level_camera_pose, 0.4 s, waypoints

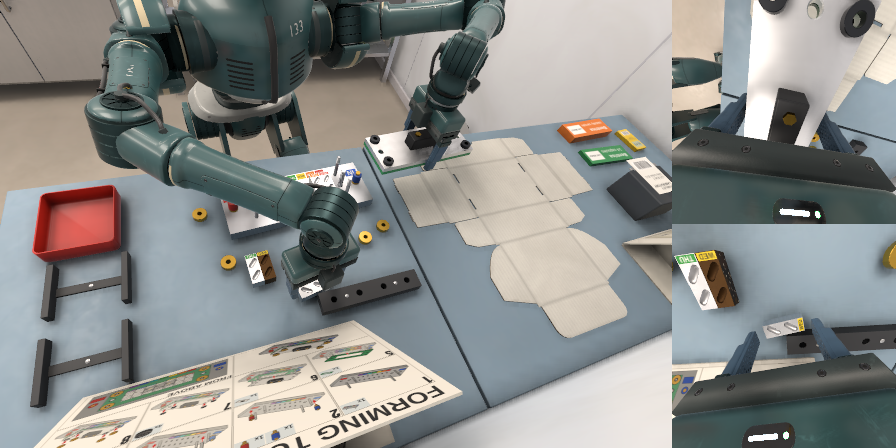R 50 548 234, 2 100 1, 88 -2 48, 74. L 257 482 531, 1 100 0, 39 0 -92, 88. Base. Camera 1440, 13 83 54, 99 -16 0
R512637309502600501588498548074 L564620383501600500539500408088 B500500500

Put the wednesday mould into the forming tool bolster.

R512644309 L564620383501600500539500408074
